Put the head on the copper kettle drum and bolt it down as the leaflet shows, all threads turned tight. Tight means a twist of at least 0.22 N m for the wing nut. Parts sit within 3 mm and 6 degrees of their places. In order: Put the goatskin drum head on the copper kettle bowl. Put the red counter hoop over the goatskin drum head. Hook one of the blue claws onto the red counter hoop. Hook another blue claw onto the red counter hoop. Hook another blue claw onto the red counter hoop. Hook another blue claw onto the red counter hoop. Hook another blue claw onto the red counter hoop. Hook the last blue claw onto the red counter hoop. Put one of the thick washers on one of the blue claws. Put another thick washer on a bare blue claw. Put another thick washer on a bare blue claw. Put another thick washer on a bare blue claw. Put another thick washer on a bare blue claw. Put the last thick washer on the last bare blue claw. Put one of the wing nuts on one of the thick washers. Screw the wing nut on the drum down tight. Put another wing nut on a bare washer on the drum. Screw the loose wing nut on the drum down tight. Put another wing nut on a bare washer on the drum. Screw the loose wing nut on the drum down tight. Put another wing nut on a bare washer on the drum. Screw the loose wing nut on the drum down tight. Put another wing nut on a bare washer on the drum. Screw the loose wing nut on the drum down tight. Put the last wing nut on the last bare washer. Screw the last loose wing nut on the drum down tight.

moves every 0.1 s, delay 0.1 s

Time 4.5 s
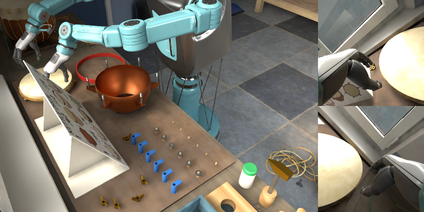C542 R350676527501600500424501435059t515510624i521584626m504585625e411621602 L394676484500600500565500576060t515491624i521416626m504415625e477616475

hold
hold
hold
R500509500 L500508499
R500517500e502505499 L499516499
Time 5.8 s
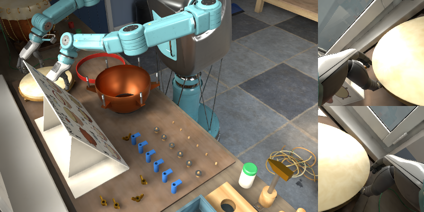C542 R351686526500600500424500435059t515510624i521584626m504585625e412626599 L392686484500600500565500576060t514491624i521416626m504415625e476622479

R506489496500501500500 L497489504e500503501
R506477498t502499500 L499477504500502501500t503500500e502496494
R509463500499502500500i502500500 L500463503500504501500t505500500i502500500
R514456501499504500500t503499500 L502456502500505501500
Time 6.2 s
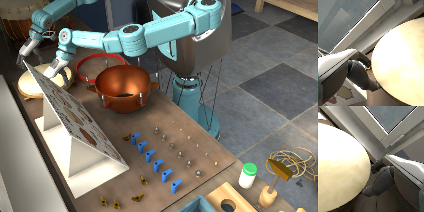C542 R352680526500600501422500437059t513510624i520585626m504585625e411623601 L391680485500600499565500576060t512491624i520416626m504415625e476623479

R518453501499505500500t504499500i503499500 L505453501501506501500t506500501
R523453501499505499500e497475513 L509453499501507500500t507500501
R529455499500506499500t505498500e499474512 L514455497501508500500i502501500
R536459498500507499500 L519458496500509500500t507500500
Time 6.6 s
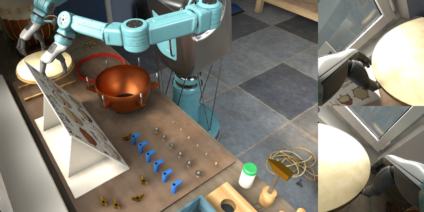C542 R359661528499600500417500444059t513510624i520585625m504585625e410614608 L395661483500600500571500570061t512491625i520416625m504415625e479614471

R543466495500507499500i503499499 L525466493500509500500t506500500
R548472493499507500500t505499500 L529473491501509500500t503496500i501503500m500502500
R553481491499508500500 L533481489501510500500t503493500i501504500m500503500
R554488489500508499500t505499500i503499500 L535487488501510500500t503494500e533493469
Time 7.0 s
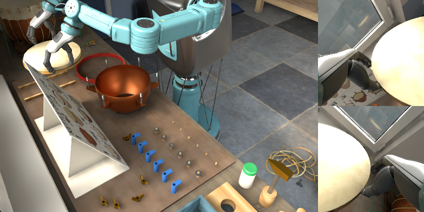C542 R376649527499600500411499455060t514509624i521584625m504585625e410607611 L406649478500600499579500561060t512490624i520416625m504416625e487608458

R555493488500508499500t505499501 L536493488501510500500t504496500i501503500m500501500
R556495488500508499500i503499501e503490478 L536496488501510500500t504497500m500499500
R556497487499508499500e504491474 L535498487501510500500t504499500i501502500
R555498486500508499500t505499500e506492468 L535498487501510500500
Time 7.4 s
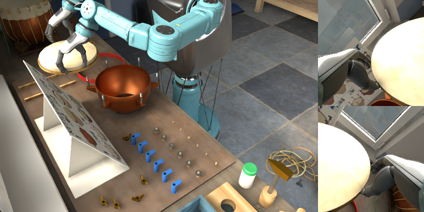C542 R397646523500600500406500467060t515509625i521584625m504585625e410603605 L421646471500600499587501550058t511489624i519415625m504417625e502607445

R555496486500508500500 L535497487501510500500t504499500
R556495485500508500500t502501500i500498500m500499500e513486460 L536495487500510500500t505499500i502501500
R556493484499507500500t501506500i499495500m500497500e518473461 L536494487500510500500t505500500
R556493484499507499500i500496500m500498500e525463460 L536493487501510500500m500499500
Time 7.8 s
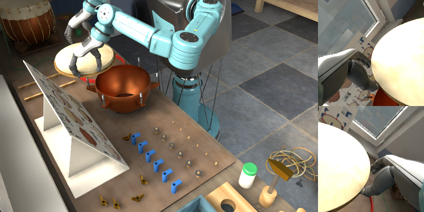C542 R419645518499600501402500480060t514509625i521584625m504584625e413599591 L436645463499600499592501538059t510490624i519415625m504417625e519608436

R555493484500508499500t502504500i501497500e532460459 L537494487501510499500
R554493483500507500500t502502500i502498500 L537493486501509499500
R554494482499507500500m500501500 L538494485501508500500
R553497481499506499500t503501500i502498500e538482463 L538498485500508500500
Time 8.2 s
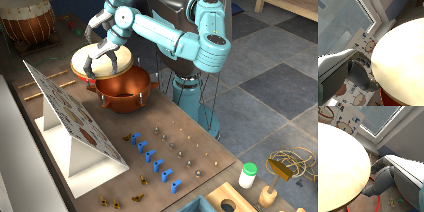C542 R441643511499600501400499491057t512511624i519584625m504582625e424586575 L451642456500600500596500527060t511490624i519415625m504416625e537608432

R547502481499505499500t503500500i502498500 L534504486500507500500
R539508483499504500500 L529509488501505500500
R525513487t503500500i502499500 L517513492501504500500
R513515490500501500500t503500500m500501500 L507515496
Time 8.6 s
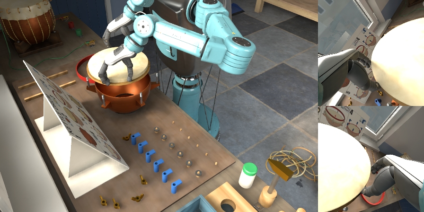C542 R459645504499600500400499499058t513510624i519585625m504583625e438582560 L464645448499600500598501519060t511490624i519416625m504416625e555610432

R505510494 L502511500500502499500
R502504496499500499500t502499500
hold
hold
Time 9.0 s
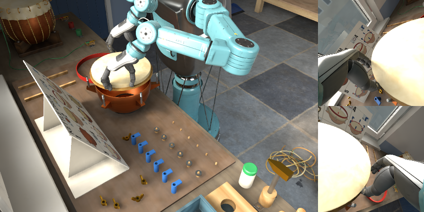C542 R460649503500600501400500500059t513510624i519585625m504584625e440585556 L465648447500600499598500518060t511490624i519416625m504416625e559611433

hold
R501502498500499500500 L500505504501501500500
R501507498 L500511504502501500500
R501514497e499514495 L500517504
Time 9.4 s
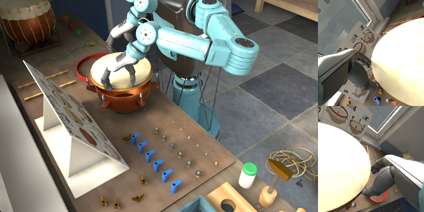C542 R460649503500600501400500500059t512510624i519585625m504584625e440585556 L465650447500600500598500518060t511490624i519416625m504416625e559611433

R501518497e496520495 L500519504
R501519498e498520494 L500520505
R501518498e497519496 L500519505
R501515497e498519496 L500516504
